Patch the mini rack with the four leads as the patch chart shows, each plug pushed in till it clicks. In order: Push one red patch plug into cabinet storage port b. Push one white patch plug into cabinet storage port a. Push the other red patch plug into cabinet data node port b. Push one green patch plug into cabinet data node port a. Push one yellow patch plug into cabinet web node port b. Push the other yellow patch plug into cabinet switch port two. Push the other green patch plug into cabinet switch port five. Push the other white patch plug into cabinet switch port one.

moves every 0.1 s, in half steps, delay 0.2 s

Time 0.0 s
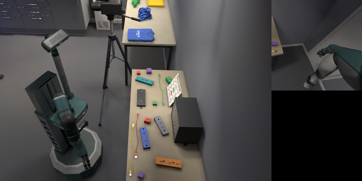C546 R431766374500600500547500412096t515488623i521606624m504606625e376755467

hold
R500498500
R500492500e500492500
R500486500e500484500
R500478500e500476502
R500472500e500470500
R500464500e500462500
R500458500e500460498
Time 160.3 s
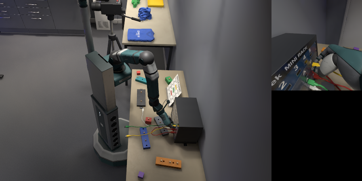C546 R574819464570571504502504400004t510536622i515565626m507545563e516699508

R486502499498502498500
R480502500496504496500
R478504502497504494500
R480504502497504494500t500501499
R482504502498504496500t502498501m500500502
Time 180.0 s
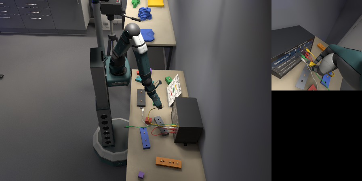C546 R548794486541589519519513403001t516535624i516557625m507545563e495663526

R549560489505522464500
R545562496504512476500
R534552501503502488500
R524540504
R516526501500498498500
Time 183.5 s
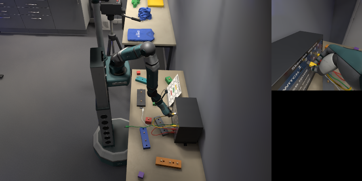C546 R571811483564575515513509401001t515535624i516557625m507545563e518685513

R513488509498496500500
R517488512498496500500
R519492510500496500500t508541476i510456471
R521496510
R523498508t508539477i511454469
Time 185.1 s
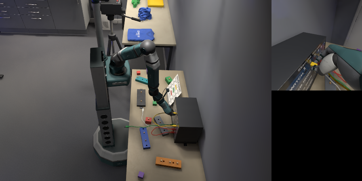C546 R574808484564575516516508402003t513535624i515560626m507545563e517683515

R486478499t501491500i500509499m500498503
R476466496500504500500t502490500i500506499m500499504
R472460493500506500500t502494501i500503500m499499508
R474462494
R478468496500504500500t500501500m500500506
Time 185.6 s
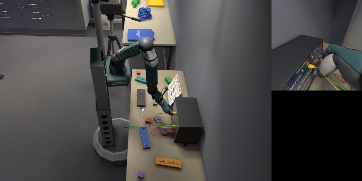C546 R568801483565575514512508401017t515524624i515569625m506544569e512677518

R484474497m500499503
R488482499500502500500t500501500m500500502
R494490499m500500502
hold
hold
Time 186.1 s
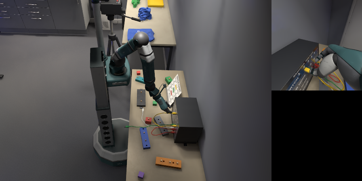C546 R565796482565575513510508401015t515526624i515568626m506543573e506672520

hold
R488498495497492512500
R479496490492484525500
R469494487490476537500
R461492486490470543500
R459492486492464545500
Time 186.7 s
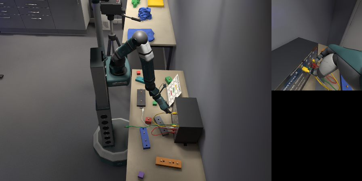C546 R560795481550585515520506402015t515526624i515568626m507543574e502668522

R459494486494462546500
R461496488496460544500
R461498490496458540500
R461498490498456538500
R461498492502454538500
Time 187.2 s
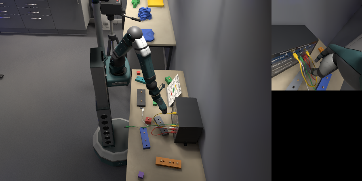C546 R549795478510598520546513412015t515526624i515568626m507543574e495664524

R460500494505452537500
R460500494507450533500
R462502496507450531500
R462502498509450529500
R462504500512450527500
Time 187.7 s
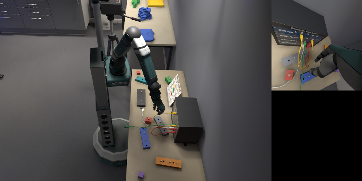C546 R537794477470594518572535440015t515526624i515568626m507543574e494665522

R462506500514448523500
R462506502516448522500
R461508504518448520500
R463510505520448518500
R463512507523448516500
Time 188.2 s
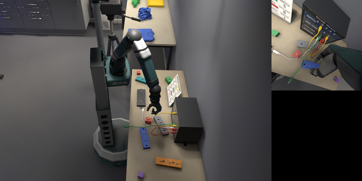C546 R526795477443582507581557484015t515526624i515568626m507543574e496668517

R463510507525448512500
R463512509525448510500
R465512509527448509500
R465512511529450507500
R465512511532450503500
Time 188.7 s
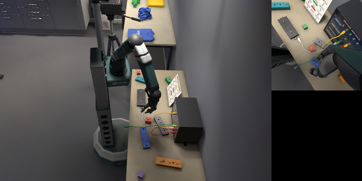C546 R515798478434575493568564535015t515526624i515568626m507543574e498672511

R465512511532452501500
R465514511534454497500
R465514511535454495500
R469512511533462495500
R475510510529468495500
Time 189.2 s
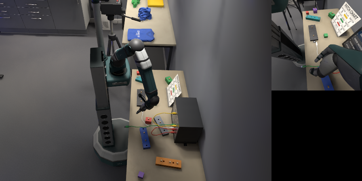C546 R505802480438577487541547578015t515526624i515568626m507543574e499678505

R483508506523476494500
R487504505516484496500
R494502503508492499500
hold
hold
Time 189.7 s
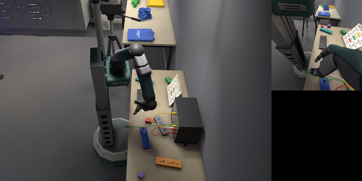C546 R500804482445583490523526594015t515526624i515568626m507543574e499681501

R502500502500500500500
R500500500
hold
R500500500
hold
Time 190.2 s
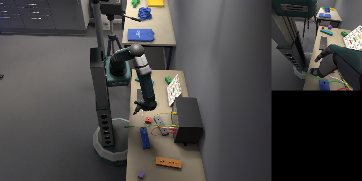C546 R500804482445583490522526594015t515526624i515568626m507543574e499681501

hold
B500500504
B500500516
B500500533
B500500549
R502500502 B500500560
B500500566
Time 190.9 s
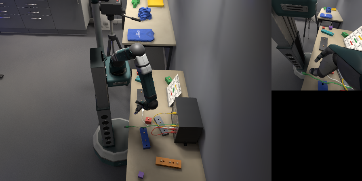C546 R506804487446583485514526596015t515526624i515568626m507543574e503681505

B500500568
B500500565
B500500557
B500500544
B500500529
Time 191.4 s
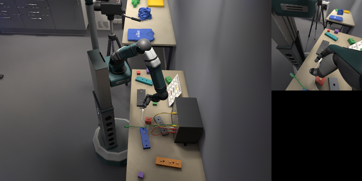C546 R519804501451583474493526596015t515526624i515568626m507543574e513681519

B499500514
B494500513
B485500527
B477499543
B475499548
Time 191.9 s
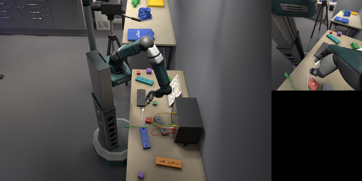C546 R523804507453583469484526595015t515526624i515568626m507543574e513681524

B479499539
B488500521
hold
R502500500
hold
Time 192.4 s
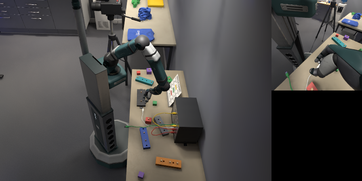C546 R519804510458583464472526592015t515526624i515568626m507543574e509681526

hold
hold
hold
R488510483504502498500
R473520461508504499500
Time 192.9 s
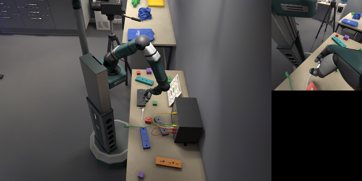C546 R519804510458583464472526592015t515526624i515568626m507543574e509681526

R459528442512508497500
R450534433514510495500
R442538434515510493500
R439540440515510493500
R441546446513510493500
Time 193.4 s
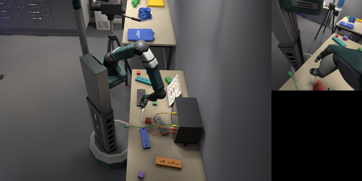C546 R509811497458588475479517596015t515526624i515568626m507543574e504687510

R444554455511510493500
R455568468509508495500
R466580481504506496500
R479578490502506498500
R486566497
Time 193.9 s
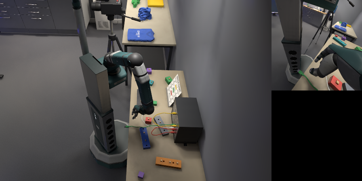C546 R494827485462592489489507599015t515526624i515568626m507543574e498700493

R492550499498502500500
R494536499498502500500
R496518500
hold
R500500500
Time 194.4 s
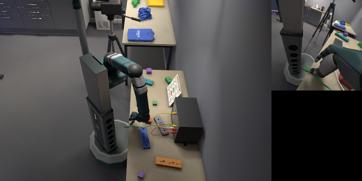C546 R491841484462592491492506599015t515526624i515568626m507543574e498710488

hold
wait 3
R496510498501508508500
R491524493503516514500
R485538493504522518500
R483544492504522520500
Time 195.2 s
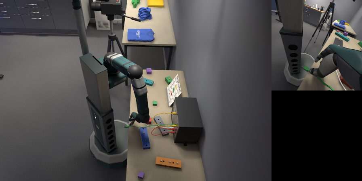C546 R490843484459591493496506600015t515526624i515568626m507543574e498715487

R484540495503516514500
R490532497501510508500
R494522499
R496514500
R498508502500500500500
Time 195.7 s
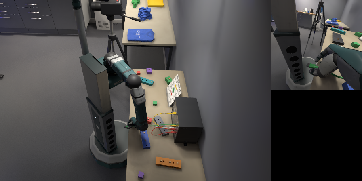C546 R486852483447585503510503599015t515526624i515568626m507543574e496728482

hold
hold
hold
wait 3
R500498498t500505500i500494500
R502496496
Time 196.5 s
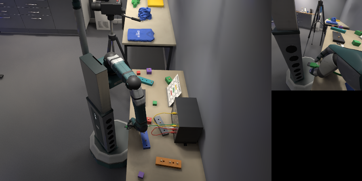C546 R486854483447585503510503599015t515526624i515568626m507543574e496729482

Rt500505500i500494500
Rt500504500i501493500
Rt500504500i501494500
Rt500504500i501493500
Rt500501500i500497499
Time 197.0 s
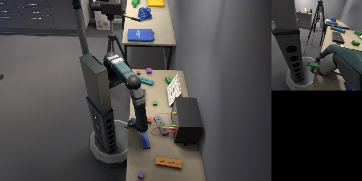C546 R486853482447585503510503599004t515532625i516559626m507543574e496729482

Rt501512496i502486495m500500498
Rt503524490i505476488m500500497
Rt504532485i506470484m500500497
Rm500500497
Rt504531486i506470484m500500497
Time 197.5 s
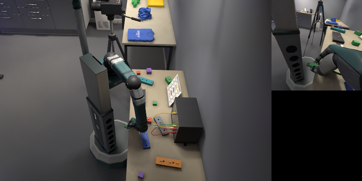C546 R486853482447585503510503599001t515534624i516556625m507543572e496729482

Rm500500497
Rm500500497
R500496500
R506476499496502502500m500500497
R514452497492504503500
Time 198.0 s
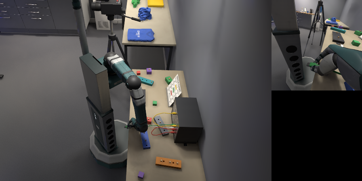C546 R486853482447585503510503599001t515534624i516556625m507543567e496728482

R528430499481508508500m500500497
R540418500471516511500
R548418500461526512500
R550422501457532512500m500501498
R550430501457536510500
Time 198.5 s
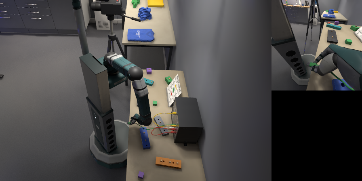C546 R494835481440580491521526594001t515534624i516556625m507544564e500709490

R548438500459540506500
R546444498460542502500
R546446500462544500500
R546448502464546497500
R544450502466548495500
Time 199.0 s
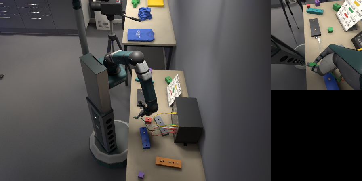C546 R508818482432572487549559564001t515534624i516556625m507545562e500690503

R540452500471548491500
R538452498471550489500
R538454498473550487500
R536458499477550484500
R534460497478550482500
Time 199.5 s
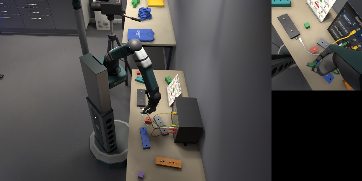C546 R519805483434575497574565517001t515534624i516556625m507545562e495677513

R533462495480552480500
R529464495484552478500
R527466492486552477500
R525468490486550475500
R523472488488550473500
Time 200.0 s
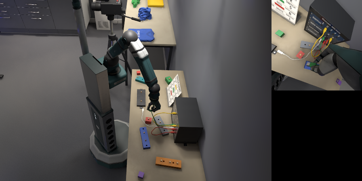C546 R529795482452587511581549469001t515534624i516556625m507545562e488668521

R519476486490550473500
R516478483493550471500
R516482481493548469500
R516486479495548467500
R516490479495546465500
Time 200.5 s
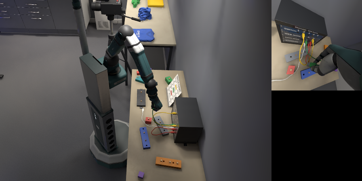C546 R535789478484597519567525430001t515534624i516556625m507545562e482664526

R516494479497546464500
R518498478500544462500
R518502476500542462500
R519510474502542460500
R521516470502540458500
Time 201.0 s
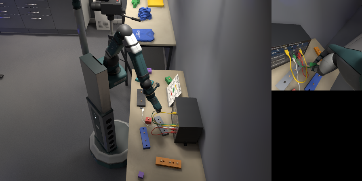C546 R542788472524596516536506407001t515534624i516556625m507545562e482664525

R525526468504538456500
R529534469504536454500
R539550469506530454500
R547564472506524458500
R548566480505514470500
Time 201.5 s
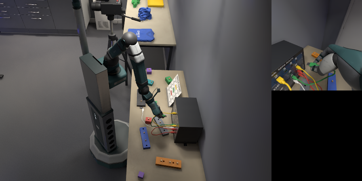C546 R553797463566575503502503400001t515534624i516556625m507545562e492674514

R541558488502506482500
R533544495501500492500
R522530498
R510516499
Rt506531486
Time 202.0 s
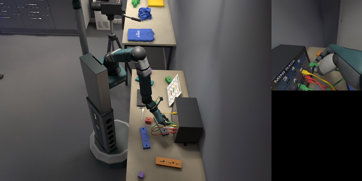C546 R562809461575566502499505400001t515534624i516556625m507545562e503690506

hold
hold
hold
R502500500
hold
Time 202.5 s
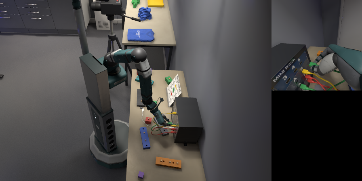C546 R562809460575566502499505400001t517534624i516556625m507545562e504691505

hold
hold
R504502502499502492500
R508506505497504486500t503531486i506471485
R514508503498504484500
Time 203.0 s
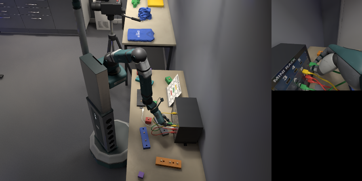C546 R563810461577563501498505400001t517534624i516556625m507545562e504692505

R518506504498502484500
R522504502497500490500
R522502502498498496500
R516500499
R510500501
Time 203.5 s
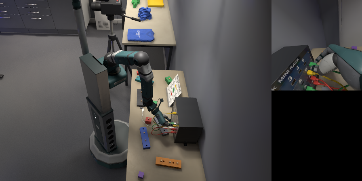C546 R568810461583556500498503400001t517534624i516556625m507545562e508697504

R508500503500498500500
hold
R506500501
R506498501t502531485i506470484
hold
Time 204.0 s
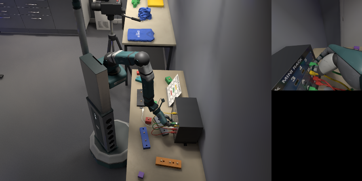C546 R570811461583556501499503400001t517534624i516557625m507545562e509698505

R504500500
hold
hold
hold
hold
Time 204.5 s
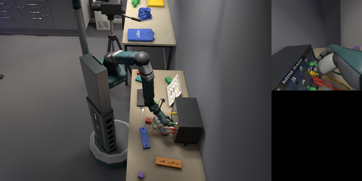C546 R570810461583556501499503400001t516535624i516557625m507545562e509698505

hold
Rt504540477i509460474
Rt505542475i510458472
R508498503t505543475i510458471
R514496503500498500500
R516496503
R520496502
R522498502498498498500t506541476i510456470
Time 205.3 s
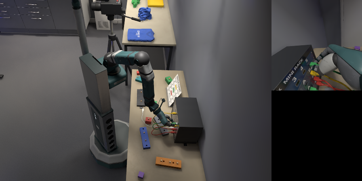C546 R571810461583556501499503400000t515536623i516558626m507545562e509697505

R522498504
R526498504500496500500
R528500505t508538477i511453468
R526500504i511453469
hold
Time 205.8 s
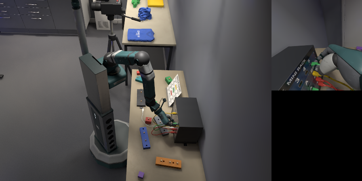C546 R573809462583556502501504400000t510540622i515561626m507545562e509697506

hold
hold
R512502499t505520492i505472489
R504504496498500500500t500499500i500499500
R504504498t500498500i500502500
Rt500497500i499504500
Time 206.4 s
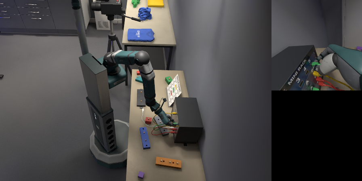C546 R573809462583556502500503400000t510538622i515562627m507545562e509697506

R504502500500500498500t500497499i499504499
R498500498
R492498497500500502500
R488498499499500506500
R482498500499498508500
